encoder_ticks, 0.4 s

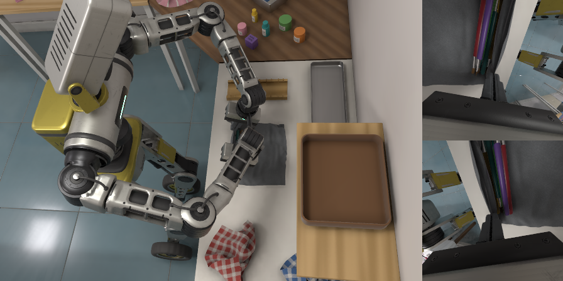R joints 71 12 -97 78 96 -85 -23, 359 -9 53, -40 0 -92, 92 -1 -40, 2. L joints 75 34 -102 92 96 -82 -33, 360 142 53, -39 0 -92, -92 1 39, 2. Torso joints 445. Base. Camera 549 -502 1222, -20 44 -88, 98 10 -17
2857,2181,941,2940,3135,1083,1784,2,2897,2431,887,3093,3144,1113,1669,2,445,0,0,2048

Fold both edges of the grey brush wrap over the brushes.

2833,2120,959,2756,3201,1014,1661,2,2884,2358,883,2921,3228,1045,1568,0,446,0,0,2048
